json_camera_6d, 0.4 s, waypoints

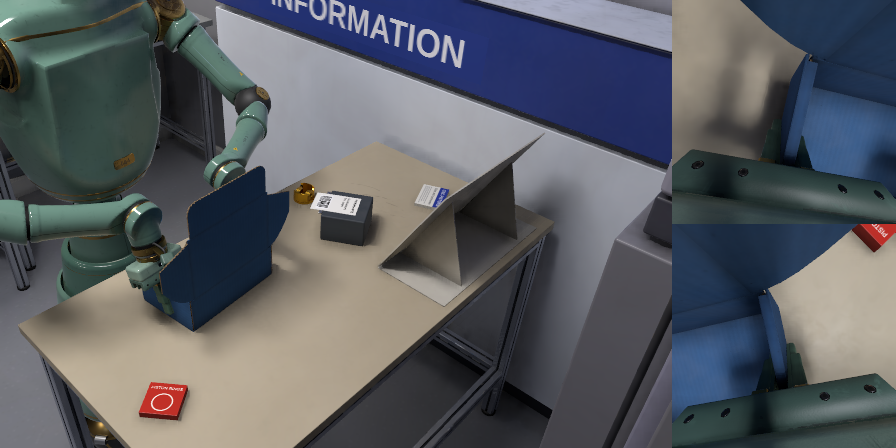R -343 171 1333, 21 89 41, -60 45 -66, 9. L -204 76 1498, 20 89 41, -60 44 -66, 9. Base. Camera 961, 3 -81 -58
{"right": {"position": [-0.343, 0.171, 1.333], "rotation": [0.773, 0.102, -0.627, -0.598, 0.449, -0.664], "gripper": 0.009}, "left": {"position": [-0.204, 0.076, 1.498], "rotation": [0.771, 0.114, -0.627, -0.604, 0.443, -0.663], "gripper": 0.009}, "base": [0.000, 0.000, 0.000]}

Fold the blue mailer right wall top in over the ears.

{"right": {"position": [-0.346, 0.194, 1.347], "rotation": [0.779, 0.105, -0.618, -0.592, 0.450, -0.669], "gripper": 0.008}, "left": {"position": [-0.204, 0.084, 1.505], "rotation": [0.768, 0.105, -0.631, -0.606, 0.438, -0.664], "gripper": 0.008}, "base": [0.000, 0.000, 0.000]}
